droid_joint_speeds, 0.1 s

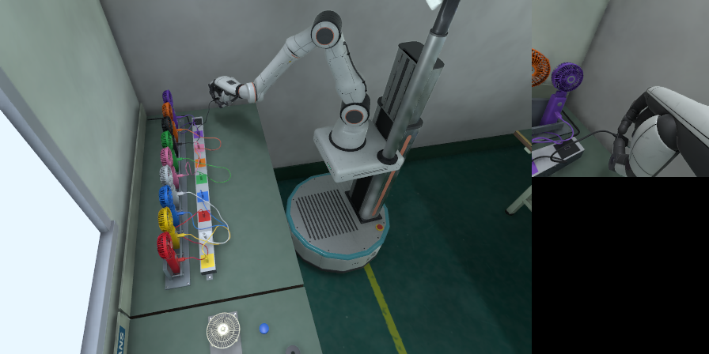R joints 28 21 122 55 -44 -3, 615 -395 149, 40 -36 -84, 35 -79 50, 1, tips 24 50 155, 26 82 157, 9 63 93, -14 59 83, -31 58 75. Torso joints 479. Base. Camera 688 956 1137, -15 -62 -77, -97 25 -1

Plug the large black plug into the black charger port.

[-0.20, 0.20, -0.37, 1.15, -0.15, -0.57, 1.00, 0.000, 0.000, 0.000, 0.000, 0.000, 0.000, 0.000, 0.000, 0.000, 0.000, 0.000, 0.000, 0.000, 0.000, 0.000, 0.000, 0.000, 0.000, 0.00]
